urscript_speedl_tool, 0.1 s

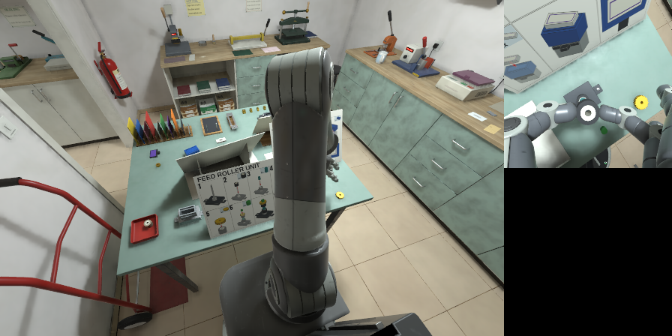R 294 722 597, 17 94 31, 95 -8 -30, 28, tips 0 -27 157, 30 105 171, 0 24 160, -30 108 170. Base. Head -20 50. Camera 865, 0 77 64, 100 0 0

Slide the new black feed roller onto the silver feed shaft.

speedl(in_tool([0.001, 0.005, 0.007, 0.05, 0.01, 0.01]), a=5)
rq_move(233)
set_thumb([0.000, 0.000, 0.000])
set_index([0.000, 0.000, 0.000])
set_middle([0.000, 0.000, 0.000])
set_ring([0.000, 0.000, 0.000])
set_base([0.000, 0.000, 0.00])
set_head([0.00, 0.00])
